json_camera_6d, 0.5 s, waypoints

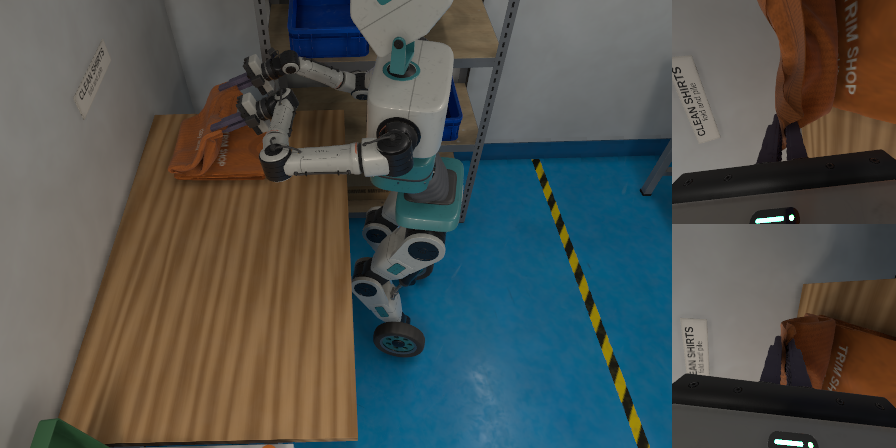R -388 -465 1847, -91 27 31, 41 58 70, 8. L -385 -304 1712, -91 28 31, 42 58 70, 7. Base. Camera 2071, -2 -64 -76
{"right": {"position": [-0.388, -0.465, 1.847], "rotation": [-0.013, -0.766, 0.643, 0.412, 0.582, 0.701], "gripper": 0.008}, "left": {"position": [-0.385, -0.304, 1.712], "rotation": [-0.016, -0.765, 0.644, 0.418, 0.580, 0.699], "gripper": 0.007}, "base": [0.000, 0.000, 0.000]}

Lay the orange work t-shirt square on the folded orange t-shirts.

{"right": {"position": [-0.307, -0.406, 1.919], "rotation": [-0.017, -0.762, 0.648, 0.475, 0.564, 0.676], "gripper": 0.000}, "left": {"position": [-0.303, -0.243, 1.784], "rotation": [-0.012, -0.765, 0.643, 0.474, 0.562, 0.678], "gripper": 0.000}, "base": [0.000, 0.000, 0.000]}
